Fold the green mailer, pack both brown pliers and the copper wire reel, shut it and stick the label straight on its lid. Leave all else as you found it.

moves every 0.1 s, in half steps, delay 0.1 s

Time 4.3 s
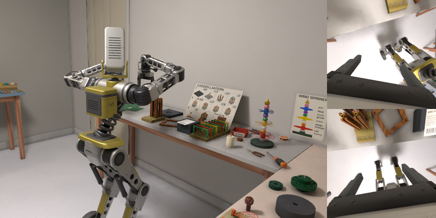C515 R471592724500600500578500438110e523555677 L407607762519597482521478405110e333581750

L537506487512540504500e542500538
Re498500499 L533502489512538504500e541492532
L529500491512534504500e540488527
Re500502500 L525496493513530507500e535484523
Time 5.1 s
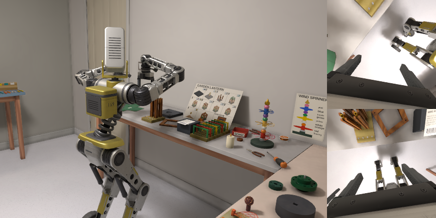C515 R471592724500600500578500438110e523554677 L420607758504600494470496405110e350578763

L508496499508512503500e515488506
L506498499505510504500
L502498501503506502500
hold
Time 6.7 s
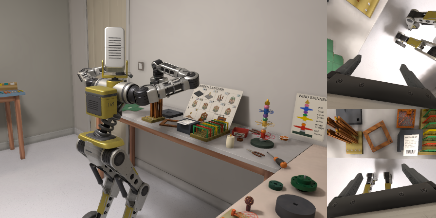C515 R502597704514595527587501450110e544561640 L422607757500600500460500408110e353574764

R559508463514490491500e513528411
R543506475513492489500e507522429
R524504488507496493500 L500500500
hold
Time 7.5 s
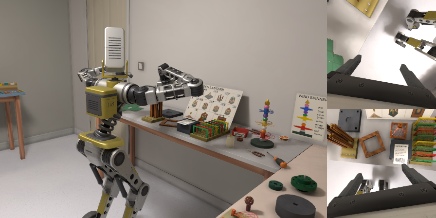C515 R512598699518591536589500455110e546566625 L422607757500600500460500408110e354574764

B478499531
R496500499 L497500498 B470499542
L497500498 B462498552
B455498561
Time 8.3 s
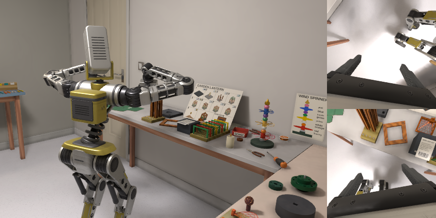C515 R477598696506591540599500485110e534566636 L374607724500600500490500401110e310575715

B445496576
R500500500 B448496573
B452497567
B457498560
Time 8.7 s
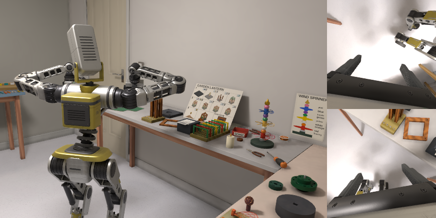C515 R454598687497591541600500507110e523566641 L346607691500600500512500401110e286575668

B463498551
B471498541
B479499529
R503502502 L502500504 B488500516
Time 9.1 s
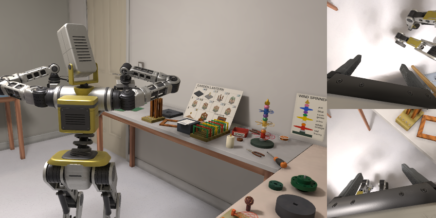C515 R440598679491591540598500521110e514566644 L334607667500600500527500404110e277575633

R503500500 L502500504 B497500507
B507500507
B517501515
B526501525
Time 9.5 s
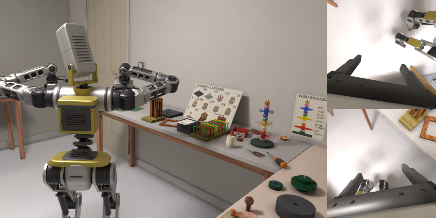C515 R437598681490591540597500525110e512566649 L331606666500600500530500405110e275575627

R498502503 L497502500 B534501535
B542502543
B550502550
R498500503 B556503556
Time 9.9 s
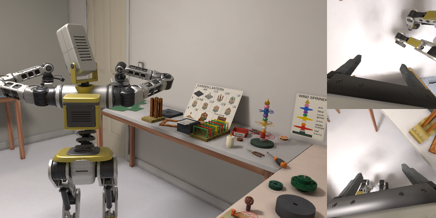C515 R426598699486591538594500535110e505566670 L321606673500600500540500408110e271575628

B561503561
R497500500 B565504566
B567504569
B569505570
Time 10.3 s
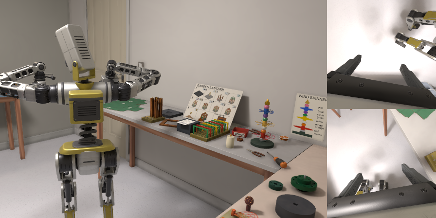C515 R396598733478591534584500554110e477566726 L300607685500600500559500419110e260575630

L498500499 B569505569
B568505568
B565504566
B561503562
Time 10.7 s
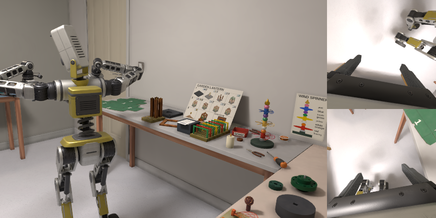C515 R366598756472591530573500569110e452566759 L281607691500600500572500431110e252575630

B557503557
B551503551
B544502544
B535501536
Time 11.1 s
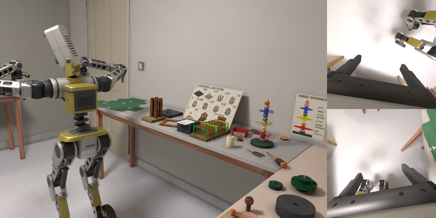C515 R335598772468591524560500580110e418566790 L262607694500600500583500444110e244575628

B527500528
R503500500 B518500519
R503500500 L502500501 B509500509
B503500499
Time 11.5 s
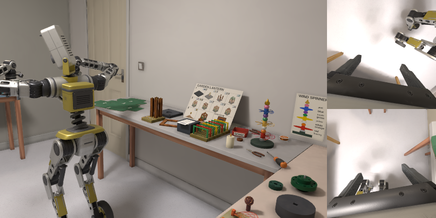C515 R321598777466591522554500584110e399566804 L254607694500600500587500450110e240575627

R503498500 B504500490
B508500482
B514500475
R502500501 L499500502 B519500467
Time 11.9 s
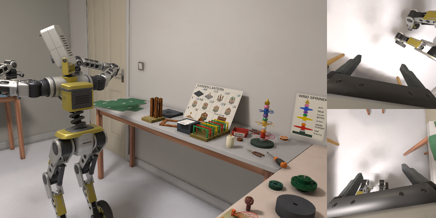C515 R323598780467591523557500582110e401566804 L253607699500600500585500447110e237575631

B523499460
L500500503 B526499453
B530498446
B533498440
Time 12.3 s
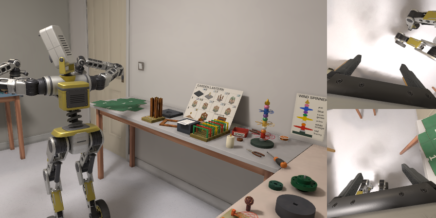C515 R329598791470591527567500574110e408566805 L249607720500600500578500437110e225575653

B536498434
B538498430
B540497426
R502502501 L500500503 B542497422
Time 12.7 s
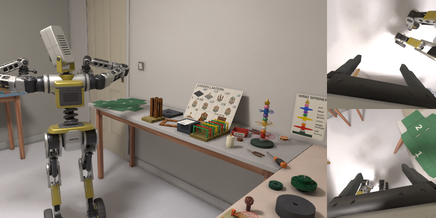C515 R343598809477591534582500557110e425566804 L249607758500600500561500421110e210575702

B543497419
B544497418
B545496417
B546496417
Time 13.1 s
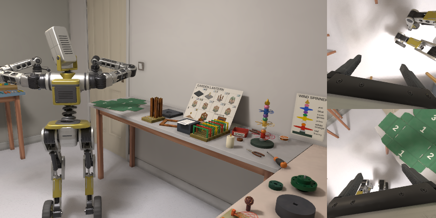C515 R360598822485591538593500538110e437566800 L257607793500600500543500410110e206574740

B545496418
B544497419
B542497421
B541497424
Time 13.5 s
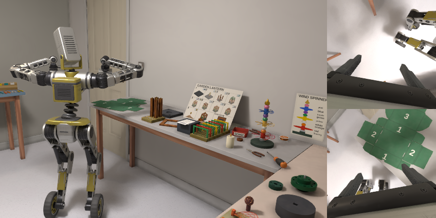C515 R382598832494591540599500514110e451566792 L275607830500600500519500402110e213575791

B539497428
B537498432
B534498438
B530498444
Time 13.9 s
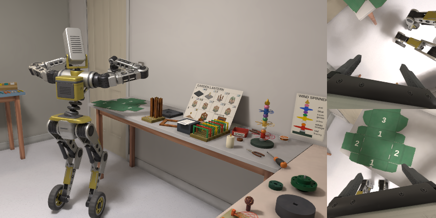C515 R405598836504591541600500490110e464566780 L300607859500600500495500400110e234574842

B527499450
B523499456
L498500499 B520500464
B515500472
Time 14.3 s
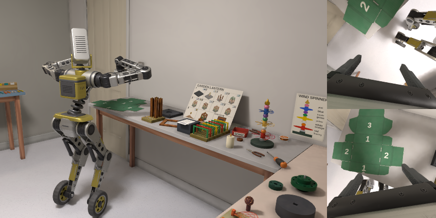C515 R417598836509591540598500478110e468566774 L316607872500600500483500401110e246574860

R497498500 B511500480
R497498500 L496500499 B507500487
hold
hold
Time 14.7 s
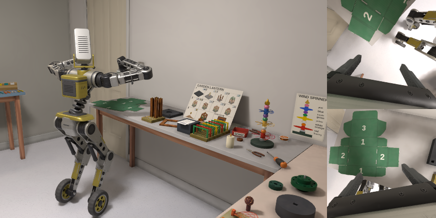C515 R422598836511591539596500473110e470566770 L323607877500600500478500402110e254575871

hold
hold
hold
R499514519493504503460 L511508491500504500460
